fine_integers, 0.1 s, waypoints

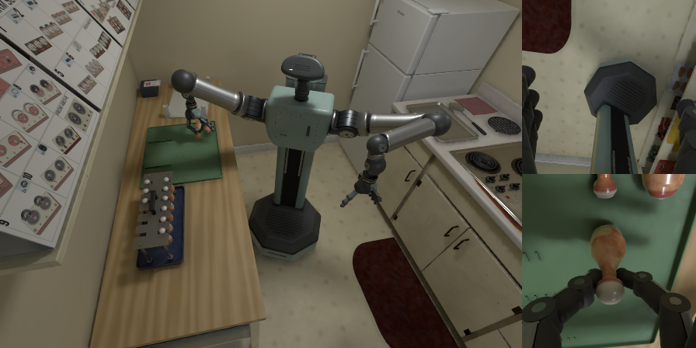R 32 -582 86, 15 12 -98, -45 89 4, 7, tips 0 -13 145, 23 91 138, 0 12 146, -23 90 138. L 354 339 132, 0 0 -100, 48 -88 0, 126, tips 0 76 145, 23 -74 147, 0 -74 147, -23 -74 147. Base. Camera 1177 88 1106, -66 -16 -74, -25 97 1
3240,-58188,8555,-6828,28870,1265,703,0,-1289,14473,2303,9110,13794,0,1185,14612,-2303,9046,13805,35382,33950,13185,-30387,-7797,20,12610,0,7573,14487,2303,-7407,14654,0,-7408,14653,-2303,-7408,14653,0,0,0

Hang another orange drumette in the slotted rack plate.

2624,-58549,8617,-6746,28495,1329,0,0,-1025,14314,2303,8998,13825,0,745,14445,-2303,9054,13796,35441,33971,13150,-30412,-7606,45,12610,0,7575,14485,2303,-7409,14653,0,-7409,14653,-2303,-7409,14653,38,20,-1
